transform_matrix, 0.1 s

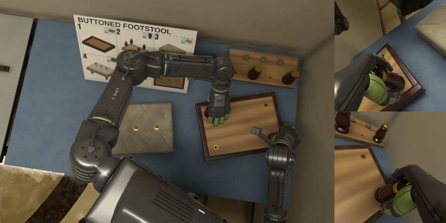R 448 -230 85, 0 -1 -100, 98 -21 0, 52, tips 15 13 124, 21 80 125, 4 80 125, -12 81 122, -28 82 109. L 397 27 82, 0 1 -100, 83 56 0, 53, tips 15 -13 124, 21 -80 125, 4 -81 125, -12 -80 122, -28 -82 110. Base. Camera 130 47 1236, 15 10 -98, 55 -83 0
right matrix: 0.214 0.977 -0.003 0.448 0.977 -0.214 -0.014 -0.230 -0.014 0.000 -1.000 0.085; gripper: 0.052; thumb: 0.015 0.013 0.124; index: 0.021 0.080 0.125; middle: 0.004 0.080 0.125; ring: -0.012 0.081 0.122; little: -0.028 0.082 0.109
left matrix: -0.563 0.827 -0.003 0.397 0.826 0.563 0.011 0.027 0.011 0.003 -1.000 0.082; gripper: 0.053; thumb: 0.015 -0.013 0.124; index: 0.021 -0.080 0.125; middle: 0.004 -0.081 0.125; ring: -0.012 -0.080 0.122; little: -0.028 -0.082 0.110
base: 0.000 0.000 0.000

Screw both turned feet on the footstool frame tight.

right matrix: -0.266 0.964 -0.003 0.447 0.964 0.266 -0.007 -0.229 -0.006 -0.005 -1.000 0.085; gripper: 0.047; thumb: 0.015 0.018 0.124; index: 0.021 0.077 0.125; middle: 0.004 0.077 0.125; ring: -0.012 0.078 0.122; little: -0.027 0.079 0.109
left matrix: -0.883 0.469 -0.003 0.396 0.469 0.883 0.003 0.026 0.004 0.001 -1.000 0.082; gripper: 0.048; thumb: 0.015 -0.017 0.124; index: 0.021 -0.077 0.125; middle: 0.004 -0.078 0.125; ring: -0.012 -0.077 0.122; little: -0.028 -0.078 0.110
